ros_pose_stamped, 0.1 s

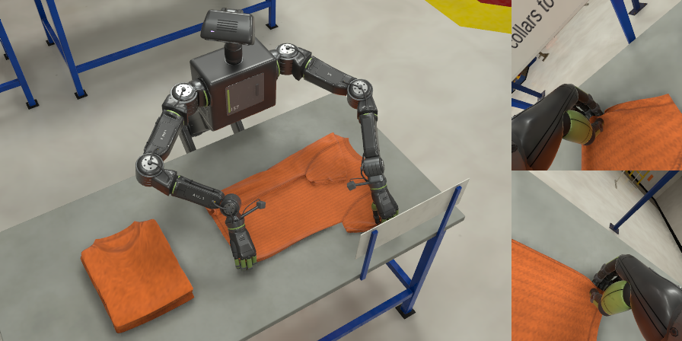R 582 -271 15, 1 0 -100, 99 -14 1, 2, tips 17 44 119, 21 59 123, 4 62 123, -13 63 122, -27 65 109. L 686 212 13, -1 -1 -100, -100 6 1, 0, tips 16 -44 120, 21 -58 124, 4 -60 124, -13 -60 122, -28 -62 109. Base. Camera 1489 -751 1721, -56 32 -77, 51 86 -1
right_pose: {position: {x: 0.5819, y: -0.2711, z: 0.0148}, orientation: {x: 0.756, y: 0.655, z: 0.003, w: 0.001}}
right_gripper: {position: 0.0018}
right_thumb: {thumb_x: 0.0169, thumb_y: 0.0440, thumb_z: 0.1194}
right_index: {index_x: 0.0208, index_y: 0.0593, index_z: 0.1229}
right_middle: {middle_x: 0.0040, middle_y: 0.0623, middle_z: 0.1233}
right_ring: {ring_x: -0.0128, ring_y: 0.0628, ring_z: 0.1219}
right_little: {little_x: -0.0273, little_y: 0.0646, little_z: 0.1093}
left_pose: {position: {x: 0.6865, y: 0.2116, z: 0.0133}, orientation: {x: 0.686, y: -0.727, z: 0.000, w: 0.005}}
left_gripper: {position: 0.0004}
left_thumb: {thumb_x: 0.0165, thumb_y: -0.0439, thumb_z: 0.1198}
left_index: {index_x: 0.0207, index_y: -0.0583, index_z: 0.1235}
left_middle: {middle_x: 0.0039, middle_y: -0.0603, middle_z: 0.1240}
left_ring: {ring_x: -0.0129, ring_y: -0.0600, ring_z: 0.1216}
left_little: {little_x: -0.0276, little_y: -0.0618, little_z: 0.1091}
base: {forward: 0.0000, left: 0.0000, turn_left: 0.000}

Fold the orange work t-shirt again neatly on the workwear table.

right_pose: {position: {x: 0.5799, y: -0.2707, z: 0.0144}, orientation: {x: 0.756, y: 0.654, z: 0.003, w: 0.001}}
right_gripper: {position: 0.0000}
right_thumb: {thumb_x: 0.0168, thumb_y: 0.0494, thumb_z: 0.1179}
right_index: {index_x: 0.0207, index_y: 0.0545, index_z: 0.1229}
right_middle: {middle_x: 0.0040, middle_y: 0.0593, middle_z: 0.1235}
right_ring: {ring_x: -0.0128, ring_y: 0.0601, ring_z: 0.1219}
right_little: {little_x: -0.0276, little_y: 0.0622, little_z: 0.1093}
left_pose: {position: {x: 0.6843, y: 0.2117, z: 0.0132}, orientation: {x: 0.686, y: -0.727, z: -0.001, w: 0.005}}
left_gripper: {position: 0.0000}
left_thumb: {thumb_x: 0.0175, thumb_y: -0.0514, thumb_z: 0.1173}
left_index: {index_x: 0.0207, index_y: -0.0519, index_z: 0.1215}
left_middle: {middle_x: 0.0039, middle_y: -0.0563, middle_z: 0.1229}
left_ring: {ring_x: -0.0129, ring_y: -0.0571, ring_z: 0.1216}
left_little: {little_x: -0.0275, little_y: -0.0602, little_z: 0.1090}
base: {forward: -0.0001, left: 0.0000, turn_left: 0.000}
